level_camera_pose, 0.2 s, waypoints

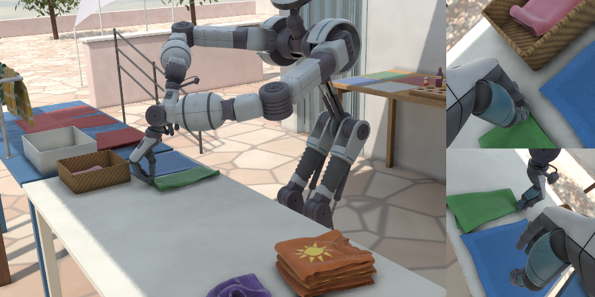R -245 599 2221, 3 100 7, -40 8 -91, 40, tips 21 28 153, 30 88 154, 6 88 154. L -323 718 1958, 25 96 10, 90 -27 35, 0, tips 22 -51 153, 31 -64 155, 5 -62 153. Base. Camera 747, -2 30 95, 100 5 0
R439650805503600507460508409040t500500500i500500500m500500500 L419679739525596510590473535000t500500500i500500500m500500500 B500500500

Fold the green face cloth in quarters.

R439650805503600507460508409041t500501500 L419679740t502485493i498507496m501497499
